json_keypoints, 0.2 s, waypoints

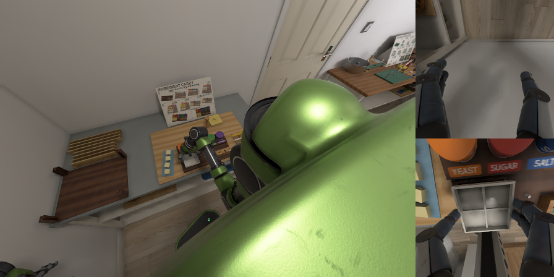R 443 -252 82, 0 -1 -100, -41 -91 1, 87, tips 0 -51 145, 12 53 147, -12 53 147. L 407 530 84, 11 8 -99, -86 50 -6, 126, tips 0 75 145, 12 -74 147, -12 -74 147. Base. Head -45 55. Camera 84 -49 871, 40 -40 -82, -70 -71 0
{"right": {"points": [443.4, -251.0, 201.5, 464.5, -203.4, 80.9, 421.2, -301.2, 82.1], "thumb": [0.0, -51.2, 145.0], "index": [11.5, 52.9, 146.7], "middle": [-11.5, 52.8, 146.6]}, "left": {"points": [393.0, 520.6, 202.6, 343.5, 566.8, 79.5, 469.7, 493.6, 88.0], "thumb": [0.0, 75.2, 145.4], "index": [11.5, -74.1, 146.5], "middle": [-11.5, -74.1, 146.5]}, "base": [0.0, 0.0, 0.000], "head": [-0.780, 0.964]}

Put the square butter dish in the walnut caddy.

{"right": {"points": [441.8, -246.2, 180.0, 460.3, -204.6, 59.8, 423.1, -289.2, 60.3], "thumb": [0.0, -26.0, 143.2], "index": [11.5, 32.6, 146.7], "middle": [-11.5, 32.5, 146.5]}, "left": {"points": [393.2, 520.2, 202.7, 343.6, 566.5, 79.7, 469.8, 493.3, 88.1]}}
